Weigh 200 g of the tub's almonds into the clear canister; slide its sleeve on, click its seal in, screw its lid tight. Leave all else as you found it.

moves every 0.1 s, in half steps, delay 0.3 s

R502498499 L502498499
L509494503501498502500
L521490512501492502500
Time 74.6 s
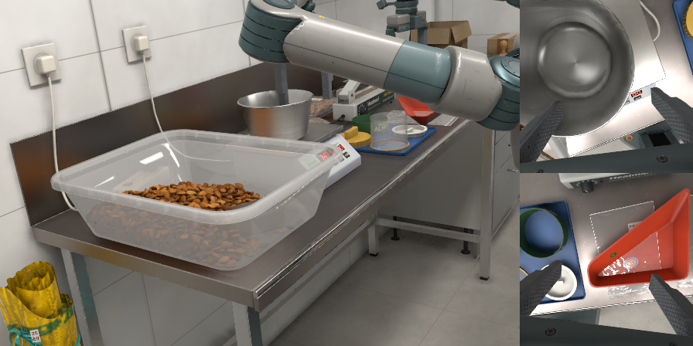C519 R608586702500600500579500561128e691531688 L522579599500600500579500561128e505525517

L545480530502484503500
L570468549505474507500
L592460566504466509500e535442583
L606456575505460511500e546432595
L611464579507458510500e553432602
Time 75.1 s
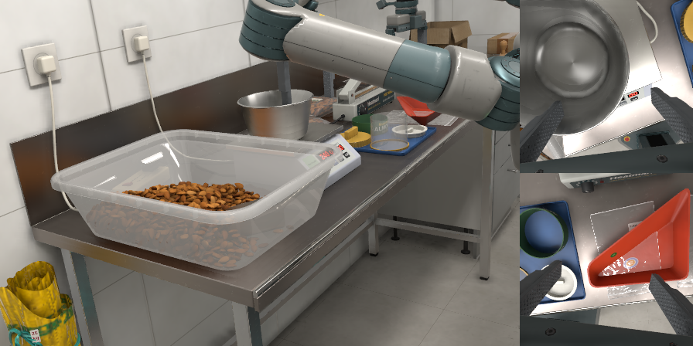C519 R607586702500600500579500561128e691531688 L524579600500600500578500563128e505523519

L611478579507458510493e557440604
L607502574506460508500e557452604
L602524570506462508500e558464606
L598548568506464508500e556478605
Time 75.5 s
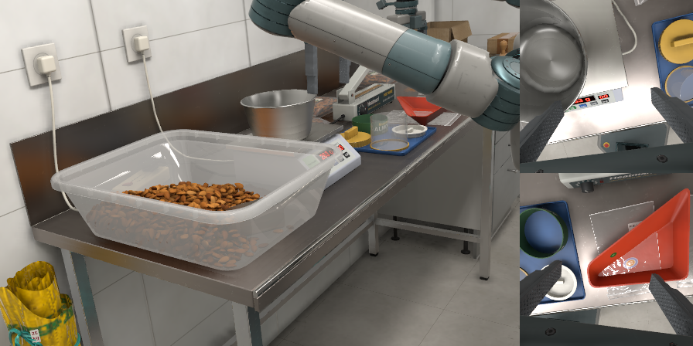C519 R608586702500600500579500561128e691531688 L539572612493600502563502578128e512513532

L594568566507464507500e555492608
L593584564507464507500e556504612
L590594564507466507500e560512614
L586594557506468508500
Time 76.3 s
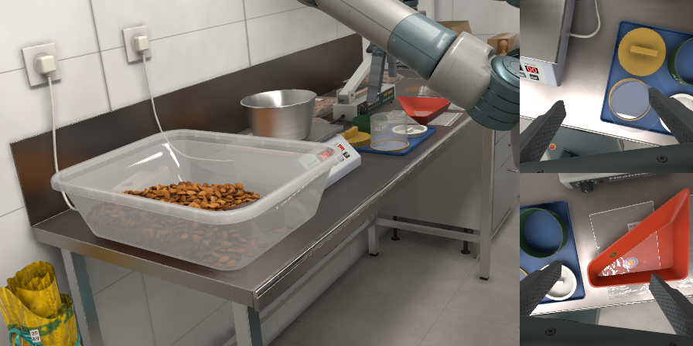C519 R608586702500600500579500561128e691531688 L570588634482598503526502597121e531506566

L515514507
hold
hold
hold
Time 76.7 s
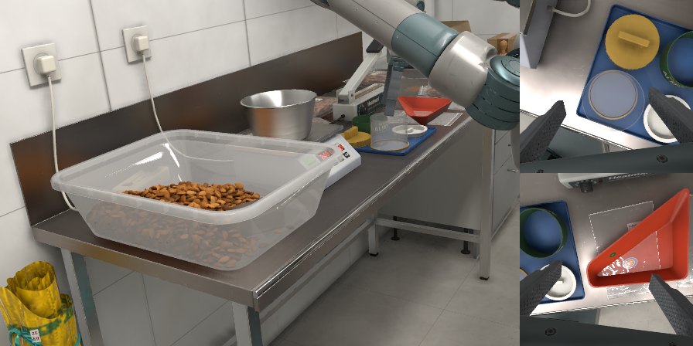C519 R608586702500600500579500561128e691531688 L579598641479598502514501599121e539509578

hold
hold
L499496496
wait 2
L499498496
L499498496
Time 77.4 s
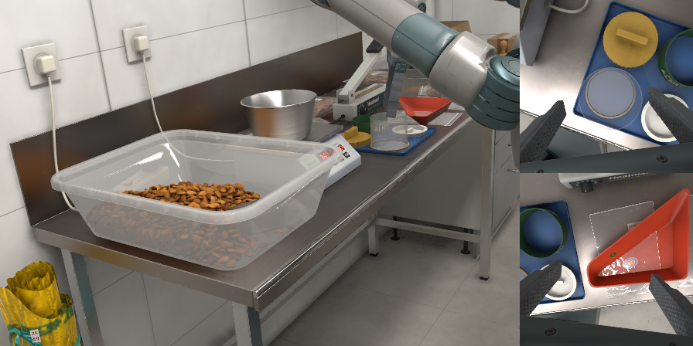C519 R608586702500600500579500561128e691531688 L580599641479598503514500599121e539509578

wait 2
L499514503
L498530508
L497552509
L493562507e495534521
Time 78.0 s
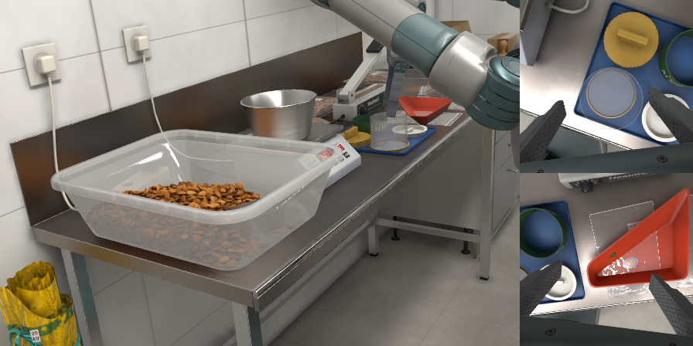C519 R608586702500600500579500561128e691531688 L580599641479598503514500599121e539509578

L490556502
L490544500
hold
L498512497
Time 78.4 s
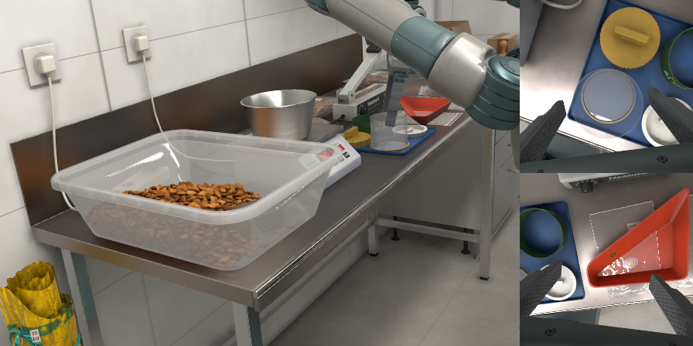C519 R608586702500600500579500561128e691531688 L579607642479598503514500599121e539513581

hold
hold
hold
L499498498500498500460
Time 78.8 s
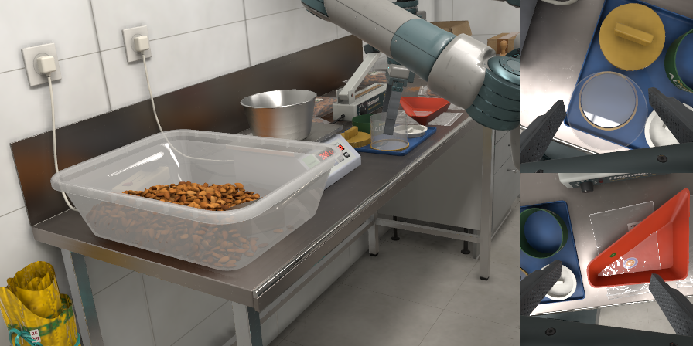C519 R608586702500600500579500561128e691531688 L578611643479598503514500599121e538515582

L499498498500498500460
L499498498500500500460
L501498497500500500490
L501498497500500500490
L501498497500500500490
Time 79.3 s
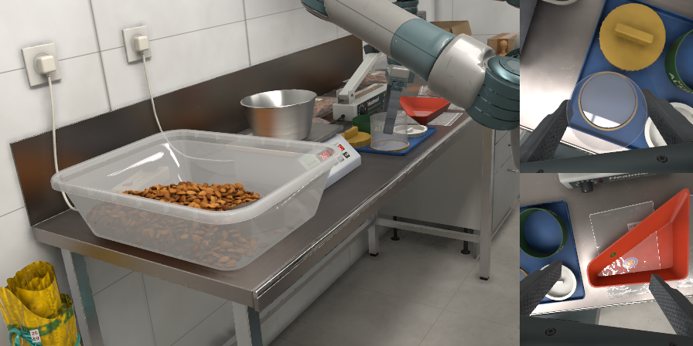C519 R608586702500600500579500561128e691531688 L578611643479598503513500599099e538515582

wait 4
L499482496
L499462496
L494428495
L489402491
L469388480e487452446
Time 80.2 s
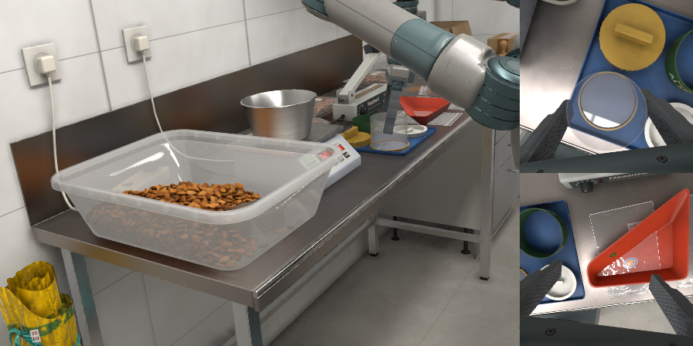C519 R608586702500600500579500561128e691531688 L578611643479598503514500599099e538515582

L448386468e475452432
L429392457e463458419
L417398450e459466412
L412402447e459472409
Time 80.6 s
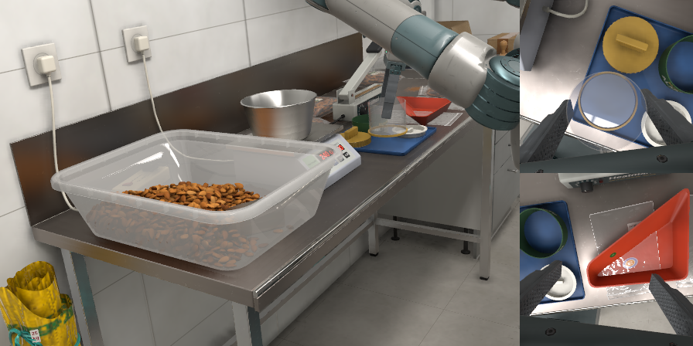C519 R608586702500600500579500561128e691531688 L577600642479598503514500599099e537509577

L412402447e462478410
L412402447e464480413
L412402447e469484417
L409406446e471486420
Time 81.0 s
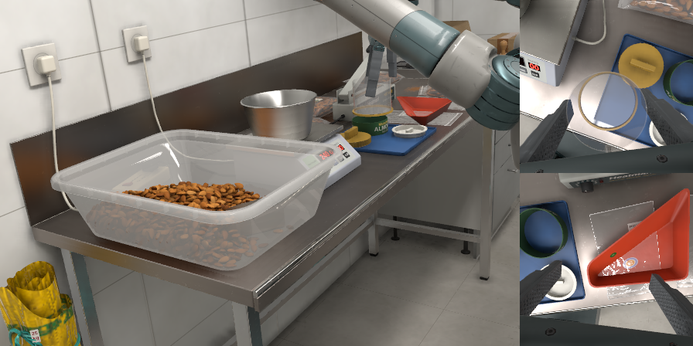C519 R608586702500600500579500561128e691531688 L564582635480598503514500599099e531503563

L405412444e473492422
L401426442e471500423
L396442438e468510422
L391464434e464520423
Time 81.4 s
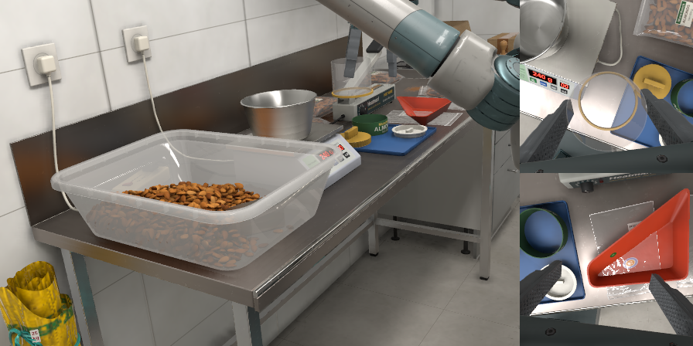C519 R608586702500600500579500561128e691531688 L550567627480598503514500599099e526499549

L385480432e461528422
L381494429e459536424
L381498429e462538427
L390500435e467536435
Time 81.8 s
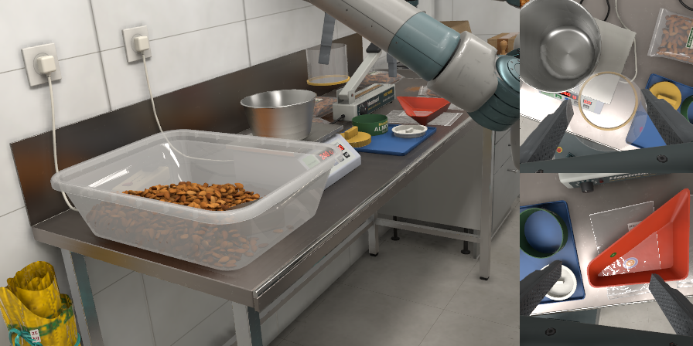C519 R608586702500600500579500561128e691531688 L536557619480598503514500599099e521500535

L404500442e474532445
L429502457e483524461
L452500470
L474498484
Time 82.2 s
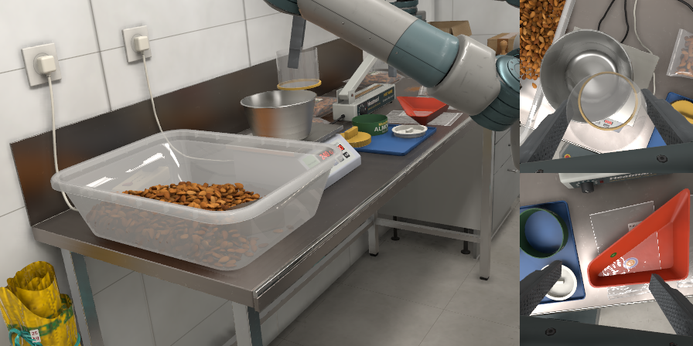C519 R607586702500600500579500561128e691531688 L517556609480598503514500599099e515506523

hold
hold
hold
hold
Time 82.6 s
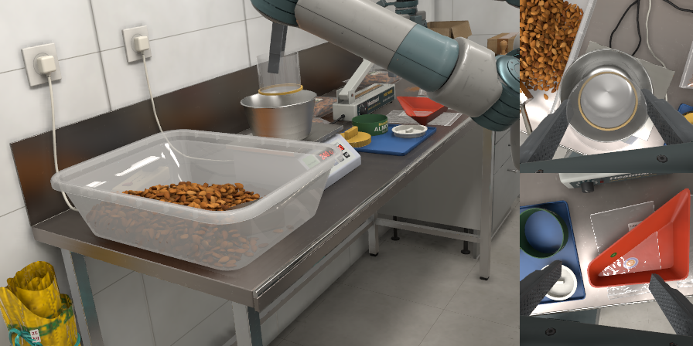C519 R607586702500600500579500561128e691531688 L505556602480598503514500599099e512509517

hold
L503498498
L504498499
hold
L504498499
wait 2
L499526498
L494556499
L494590499
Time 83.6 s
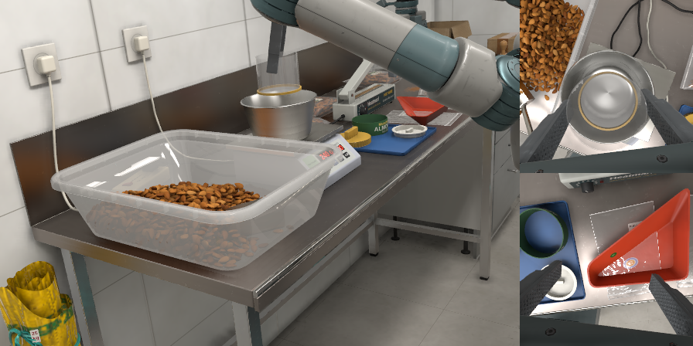C519 R607586702500600500579500561128e691531688 L505556601479598503514500599099e512509517

L497608499
L499614498e476548497
L502608499e479544498
L503586498e484534501
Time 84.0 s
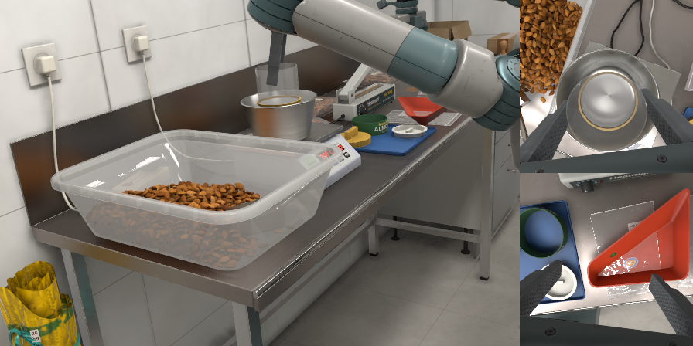C519 R608586702500600500579500561128e691531688 L504563602479598503514500599099e510512516

L503560498e488526504
L504532499e493516505
Le498506504
hold
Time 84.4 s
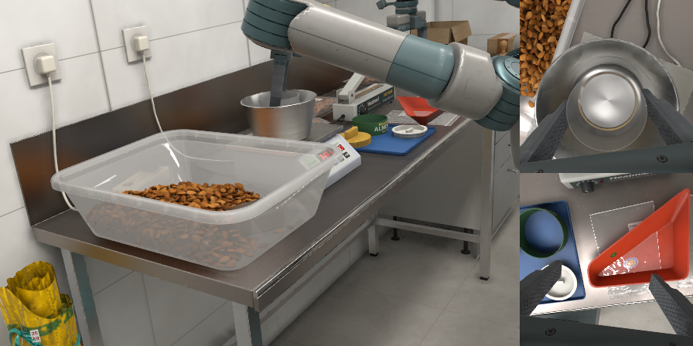C519 R607586702500600500579500561128e691531688 L504582602479598503514500599099e507519515

hold
hold
L502500499500500500513
hold
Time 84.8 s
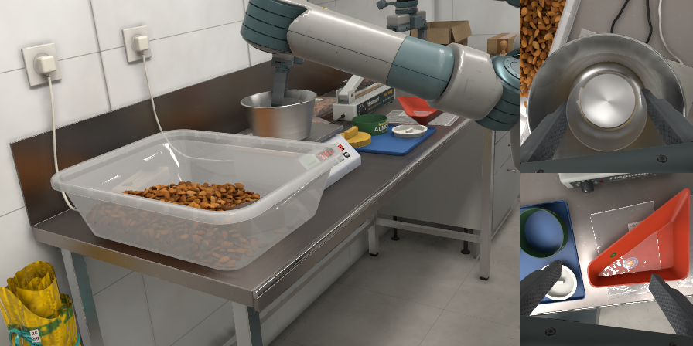C519 R608586702500600500579500561128e691531688 L504585602479598503514500599099e506521515

hold
hold
L502494499
L501482497
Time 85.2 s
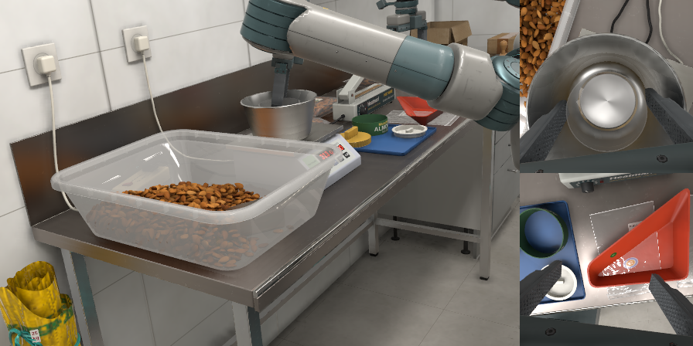C519 R607586702500600500579500561128e691531688 L504585602479598503514500599112e506521515

L502464499
L502432499
L504406495500498500500
L506400477501494502500
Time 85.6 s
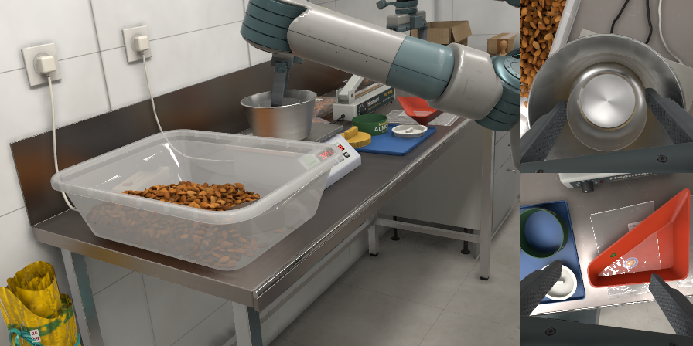C519 R607586702500600500579500561128e691531688 L504584602479598503514500599112e506521515

L509414450499488503500e516466470
L514446415499480506500e510482440
L517476384498474508500e506498418
L520498364498468508500e502516401
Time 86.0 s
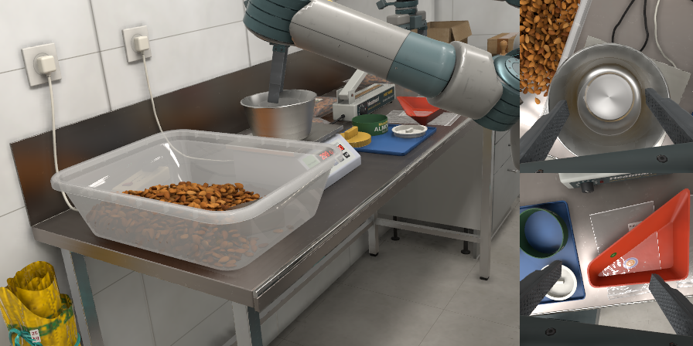C519 R607586702500600500579500561128e691531688 L504573601479598503513500599112e508516515

L522508356498466508460e502526397
L522512356498466508460e503532398
L522516356497466509460e504538400
L521530362497468509460
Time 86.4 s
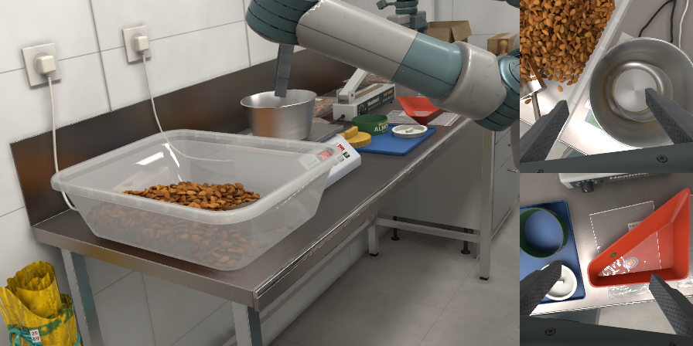C519 R608586702500600500579500561128e691531688 L506567583475597499498500600112e510515502

L521544369497470507500
L520566381497476507500
L518582393499480506500
L518588407498484504500
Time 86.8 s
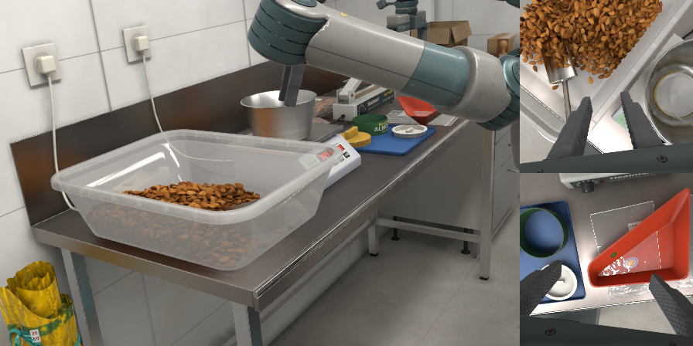C519 R607586702500600500579500561128e691531688 L509570561470595494480500598031e510521485

L516582421498486504500
L512564440498490501500
L510544459498492501500
L506524477
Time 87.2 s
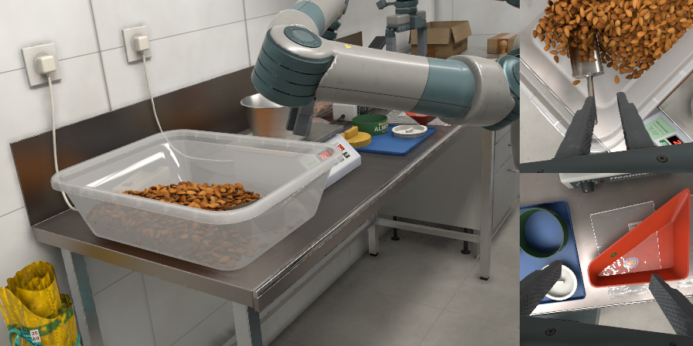C519 R607586702500600500579500561128e691531688 L512583544468594490470499595031e510534472

L505510489
hold
hold
hold
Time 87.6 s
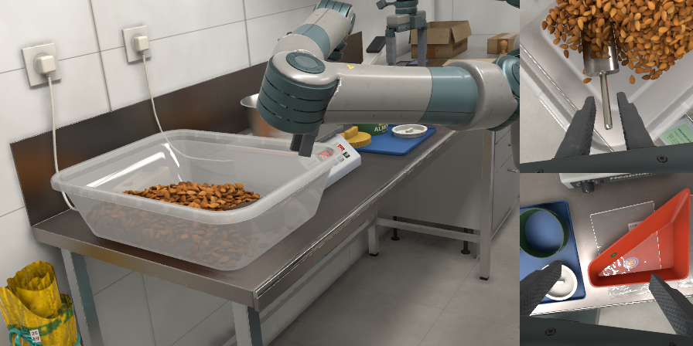C519 R607586702500600500579500561128e691531688 L513590537468594489466500594031e511543465

L502516496
L500536493501500502500
L500558493e501526484
L501570494
L503576498
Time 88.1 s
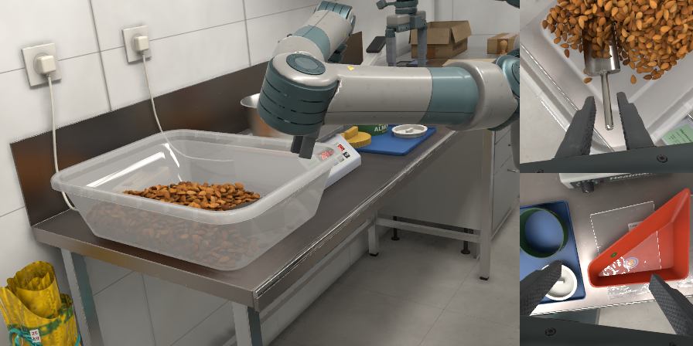C519 R607586702500600500579500561128e691531689 L513591537468594488465500594031e511543465

L502578499
L503574501
L500566500
L502550499
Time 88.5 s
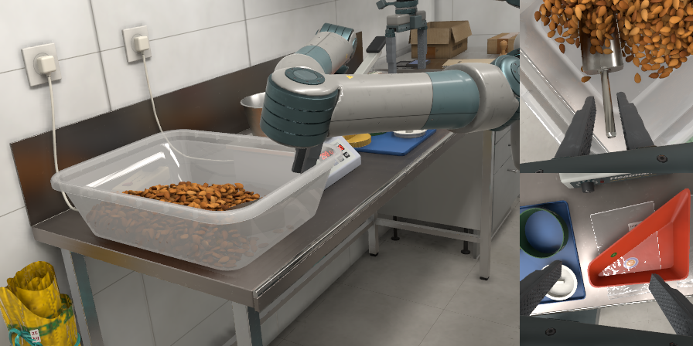C519 R607586702500600500579500561128e691531688 L513603536468594488465500594031e511548463

L500532500
L503516501
L503506501
hold
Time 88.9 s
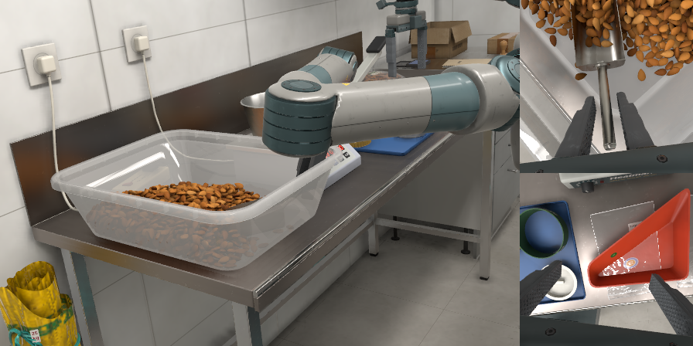C519 R607586702500600500579500561128e691531688 L512613536468594488465499594031e511552463

hold
L502500499500500500468
hold
L502498499
hold
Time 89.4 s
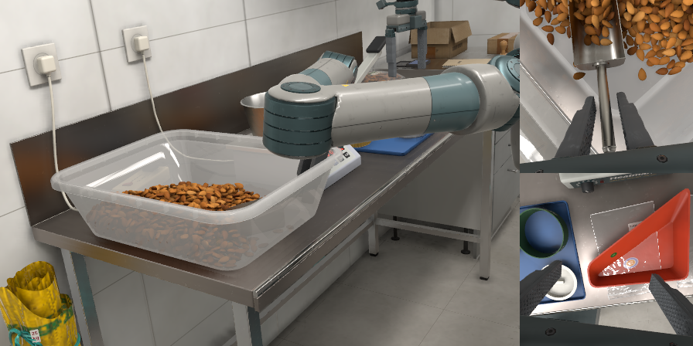C519 R607586702500600500579500561128e691531688 L512615536467594489465499594031e511553463

hold
hold
hold
hold
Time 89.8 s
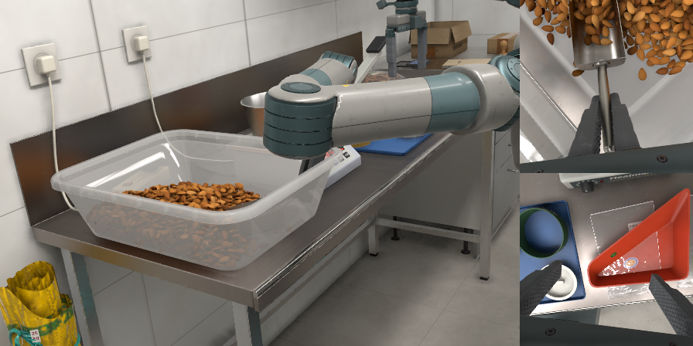C519 R607586702500600500579500561128e691531689 L512615536468594489465499594014e511553463

hold
hold
hold
hold
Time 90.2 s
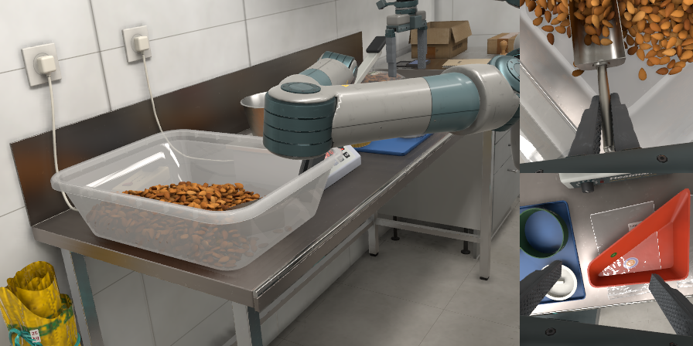C519 R607586702500600500579500561128e691531688 L512615536468594489465499594013e511553463

hold
hold
hold
hold
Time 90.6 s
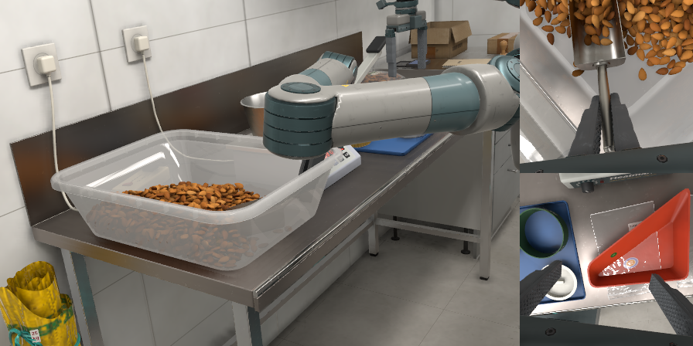C519 R607586702500600500579500561128e691531688 L512615536468594489465499594013e511553463

hold
hold
hold
hold
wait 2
